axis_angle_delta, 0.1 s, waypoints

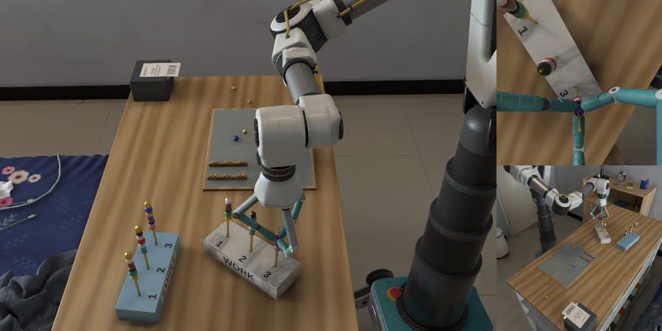R 458 148 899, 0 0 -100, -97 26 0, 8, tips 0 -10 167, 8 5 167, -10 5 167. Base. Camera 552 836 1729, -4 -75 -66, -100 9 -4

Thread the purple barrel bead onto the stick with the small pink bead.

position: 0.0 0.0 0.1; gripper: 1.0; thumb: 0.0 -0.2 0.0; index: 0.1 0.1 0.0; middle: -0.1 0.1 0.0
base: 0.0 0.0 0.0
